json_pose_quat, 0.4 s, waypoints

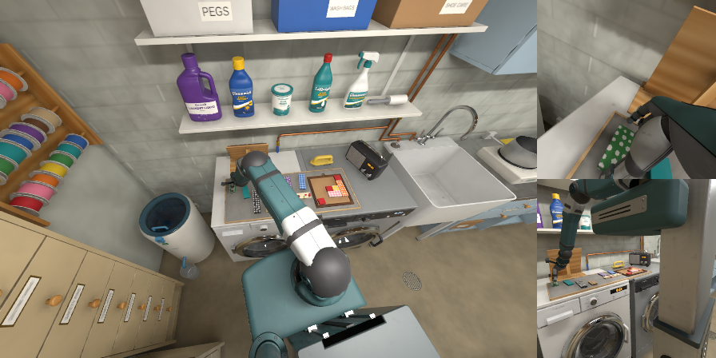R 708 188 40, 6 32 -95, 99 -17 0, 60, tips 15 -4 124, 15 97 125, 6 44 74. Base. Camera 11 152 958, 58 -17 -79, -28 -96 0
{"arm": {"position": [0.708, 0.188, 0.040], "rotation": [0.105, -0.753, -0.637, -0.127], "gripper": 0.060, "thumb": [0.015, -0.004, 0.124], "index": [0.015, 0.097, 0.125], "middle": [0.006, 0.044, 0.074]}, "base": [0.000, 0.000, 0.000]}

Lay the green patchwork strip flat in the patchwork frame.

{"arm": {"position": [0.708, 0.188, 0.026], "rotation": [0.107, -0.755, -0.635, -0.127], "gripper": 0.059, "middle": [0.007, 0.044, 0.074]}, "base": [0.000, 0.000, -0.001]}
